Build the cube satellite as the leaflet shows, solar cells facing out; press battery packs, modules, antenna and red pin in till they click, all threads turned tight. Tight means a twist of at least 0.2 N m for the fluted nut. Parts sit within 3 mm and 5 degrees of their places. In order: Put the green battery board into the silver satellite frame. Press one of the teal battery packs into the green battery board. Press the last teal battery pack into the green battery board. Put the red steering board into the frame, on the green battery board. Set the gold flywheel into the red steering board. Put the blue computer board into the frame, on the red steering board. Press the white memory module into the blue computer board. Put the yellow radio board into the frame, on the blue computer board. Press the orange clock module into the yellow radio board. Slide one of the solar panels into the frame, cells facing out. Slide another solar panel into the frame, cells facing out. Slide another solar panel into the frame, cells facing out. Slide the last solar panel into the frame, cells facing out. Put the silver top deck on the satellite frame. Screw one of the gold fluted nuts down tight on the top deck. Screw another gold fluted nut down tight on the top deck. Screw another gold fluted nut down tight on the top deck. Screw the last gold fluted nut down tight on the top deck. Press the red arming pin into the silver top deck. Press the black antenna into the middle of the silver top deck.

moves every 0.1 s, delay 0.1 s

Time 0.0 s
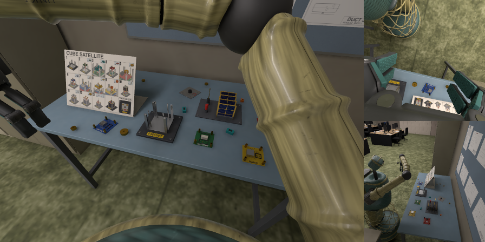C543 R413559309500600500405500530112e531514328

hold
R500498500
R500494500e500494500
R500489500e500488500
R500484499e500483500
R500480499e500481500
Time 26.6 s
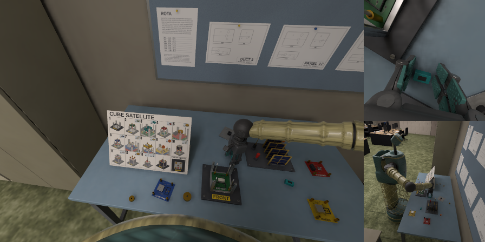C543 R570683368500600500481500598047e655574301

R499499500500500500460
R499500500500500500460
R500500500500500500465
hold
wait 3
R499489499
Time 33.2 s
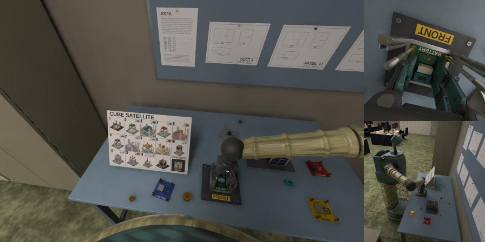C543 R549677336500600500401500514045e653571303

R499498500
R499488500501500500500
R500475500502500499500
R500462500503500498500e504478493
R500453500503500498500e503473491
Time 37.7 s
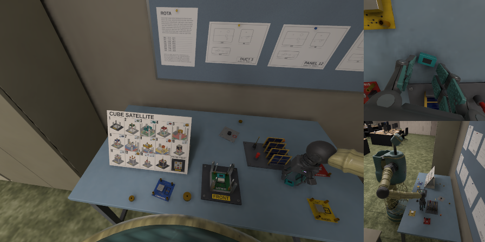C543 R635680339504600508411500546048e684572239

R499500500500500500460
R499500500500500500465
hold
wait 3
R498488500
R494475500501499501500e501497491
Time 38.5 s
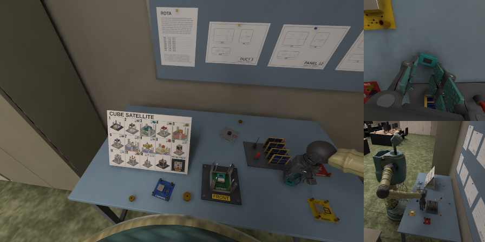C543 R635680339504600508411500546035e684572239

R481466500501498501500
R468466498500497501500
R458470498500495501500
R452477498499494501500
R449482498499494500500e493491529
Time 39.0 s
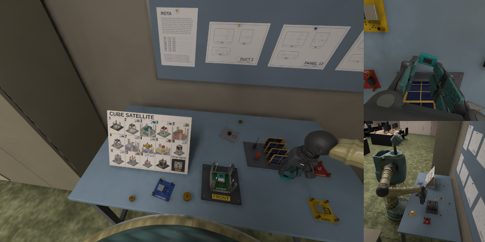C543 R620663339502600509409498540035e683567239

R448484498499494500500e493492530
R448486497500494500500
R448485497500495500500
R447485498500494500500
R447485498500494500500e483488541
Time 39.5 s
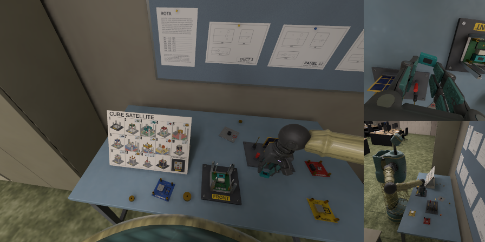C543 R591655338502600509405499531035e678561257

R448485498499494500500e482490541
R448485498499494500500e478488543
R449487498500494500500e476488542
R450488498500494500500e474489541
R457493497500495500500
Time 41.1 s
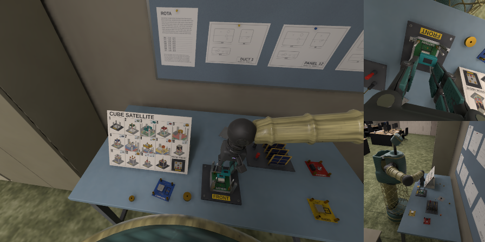C543 R548647336501600509401500514035e656552295

R500514499
R500524500e499517506
R500531501e498521508
R500535500500500500500e496523509
R499534499e497523508
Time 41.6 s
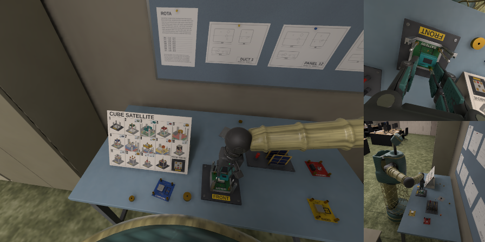C543 R549657336501600509401500514035e655558298

R499528499
R500520500
R500512500
R499507500
hold
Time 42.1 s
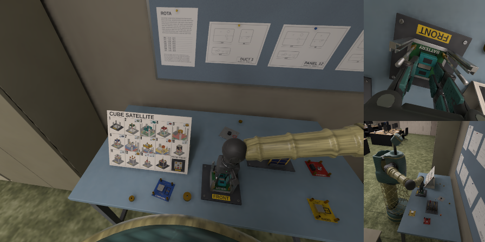C543 R549671336501600509401500514035e654567301

hold
hold
R500502500
R501506500
R500506500
R500505500
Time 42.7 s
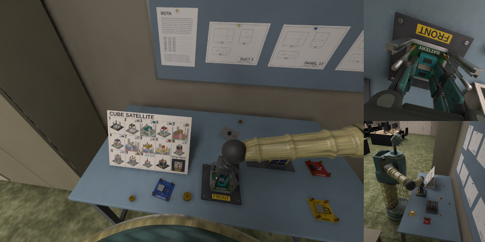C543 R549673336501600509401500514035e654568302

hold
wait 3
R500501499
hold
hold
hold
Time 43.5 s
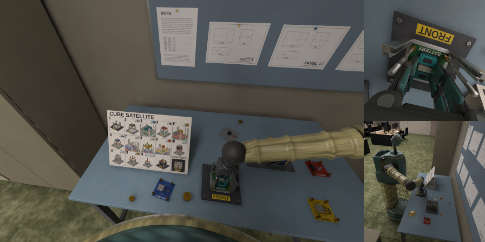C543 R549674335501600509401500514035e654569302

hold
R500500500500500500510
R500500500500500500506
hold
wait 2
R499497500
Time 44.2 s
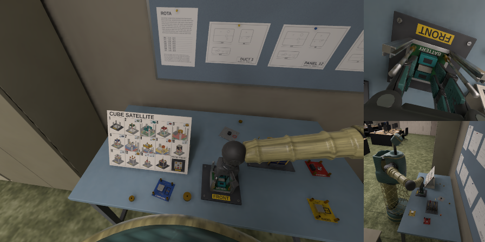C543 R549675335501600509401500514041e654569302

R499494500
R500494500
R500497500
hold
R500500500500500500472
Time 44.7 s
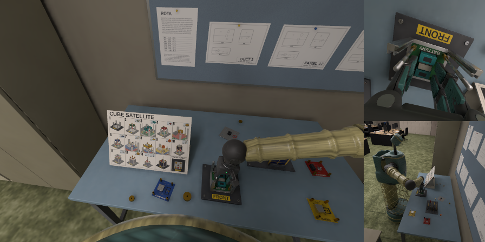C543 R549673336501600509401500514041e654567301

hold
hold
hold
R499500500
R499503499
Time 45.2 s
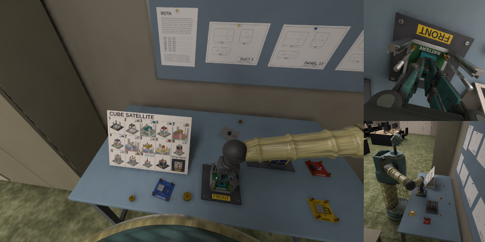C543 R549673335501600509401500514013e654567301

R499507497
R499509498e500510501
R500511499
R500511499
hold
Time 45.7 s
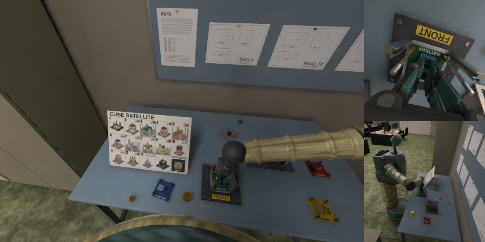C543 R549674335501600509401500514013e654569302

hold
R500507499
R500503498
R500499498
R500493499500500500500
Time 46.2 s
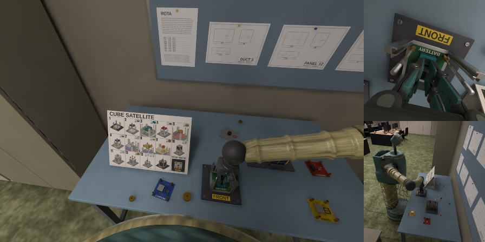C543 R549674335501600508401500514013e654569301

R500482500499500500500
R499473500498500500500
R499463500496500500500e503479493
R502456500495500501500e505477488
R516464500496500501500e513480478
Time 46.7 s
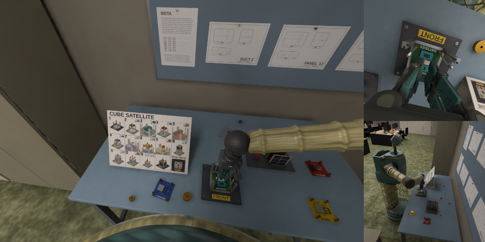C543 R549662335501600505401500514013e655561299

R531477501497500500500e522487468
R543491502e525498462
R550502502499499500526e528505457
R551507502e526508457
R551508502e523509458
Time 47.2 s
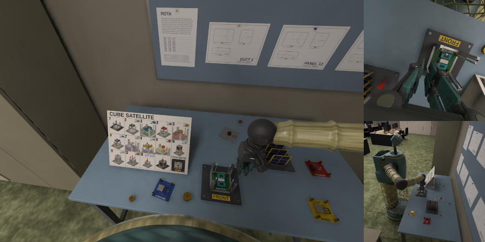C543 R569653335499600500401499513018e667557281

R551507503e520508459
R551508503500499499500e517508461
R550508504e514508465
R550508506e513508466
R550508506
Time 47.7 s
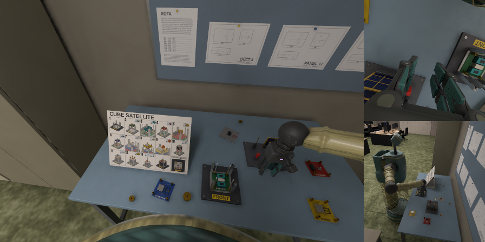C543 R598657337499600500401499512039e678562258

R550508507
R549508509500499499500
R550509510
R549508512
R549507513e503506489
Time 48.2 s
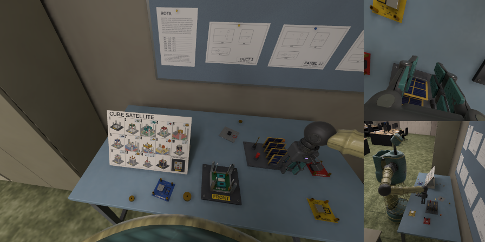C543 R626662342500600500401500511039e682565244

R548507514500499499500e503508491
R548508515
R548508516
R547508516
R545508515501499500500
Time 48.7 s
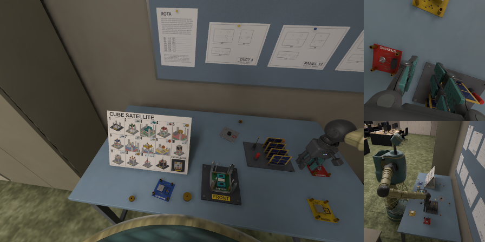C543 R654667350500600499401500510039e683568241

R541508515
R534507512
R523506509
R513505505
R506503503
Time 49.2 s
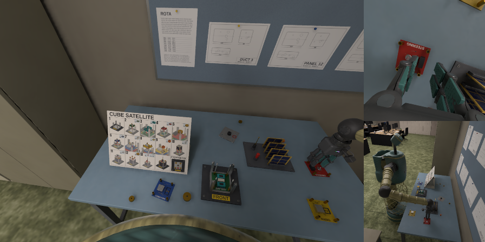C543 R673671356499600500400499509039e682570244

R502501501
hold
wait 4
R499499500
hold
hold
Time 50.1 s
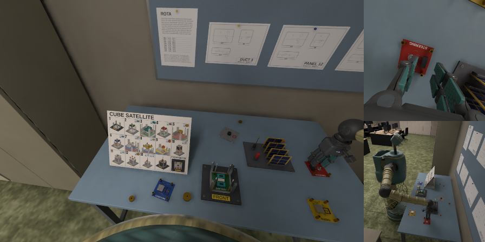C543 R674672356500600500400500509039e682570245

R499507499500500499486
R499516498
R500519498
R500517498
R499514498
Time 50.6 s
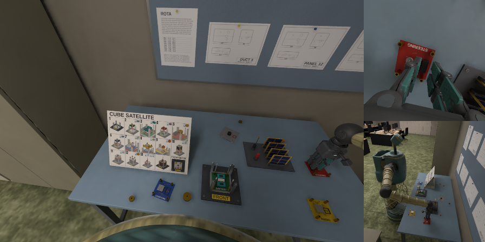C543 R674678355500600500400500509025e682572246

R499510499
R499506500
hold
hold
R499499500500499500475
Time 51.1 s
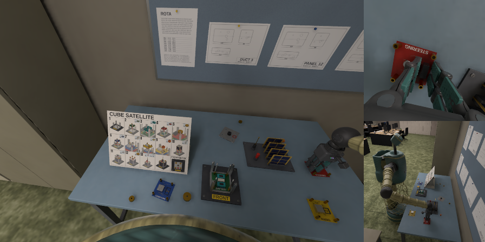C543 R674682355500600500400500509025e682573247

hold
R499499500500500500500
hold
hold
hold
R496488499
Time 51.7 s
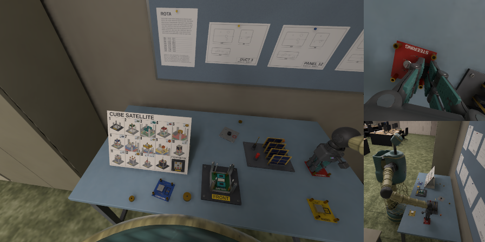C543 R674682355500600500400500509012e682573247

R490478497e502496490
R475475493
R462477489
R454480488500501500500
R451484487
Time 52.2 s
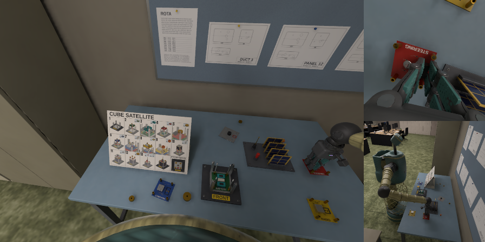C543 R664673352501600501400501509012e683570242

R450487486
R450488486
R450489487499501501500
R450489488e498496508
R449488489e497497512
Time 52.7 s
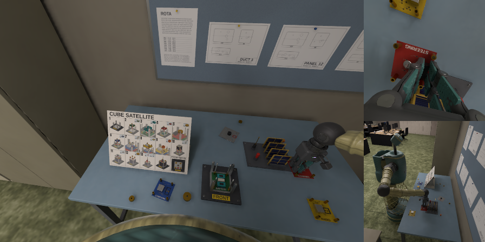C543 R634665344500600500401500510012e683566242

R449489489e495495517
R448489490500501500500e495494519
R448488492
R449488493
R449489494
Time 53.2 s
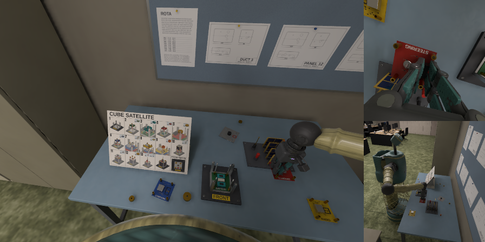C543 R606658339501600501401501511012e680563251

R448489495499501501500
R448488496e485492536
R448488498e483493538
R448489498e480491540
R448489499e477490541
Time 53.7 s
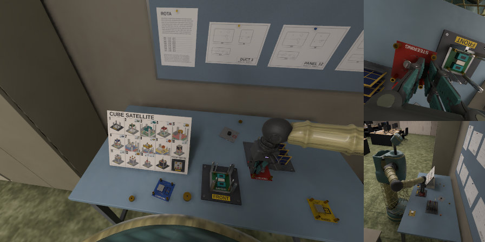C543 R580653337501600500401501512012e672558270

R449489499500501500500e475490541
R449489500e472491542
R450492500
R459496499500500501500
R469499499
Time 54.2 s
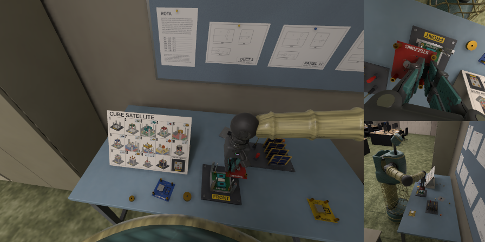C543 R550647336501600500401501513012e657552294

R480502500
R488505500
R494505500
R498504500
hold
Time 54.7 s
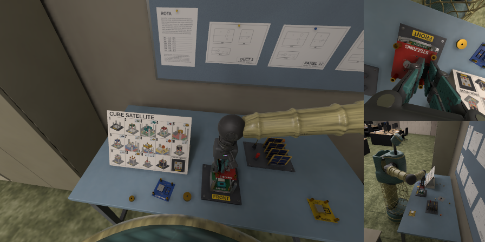C543 R542648336500600500401500513012e650552303

hold
hold
R499504500
R500508500
R500509501501501500500
R500508500
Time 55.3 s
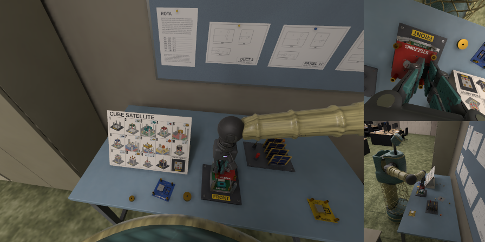C543 R542651336500600500401500513012e650553303

R500508499500500500500
R500509500e500509502
R499508500
R500507500
R500504500
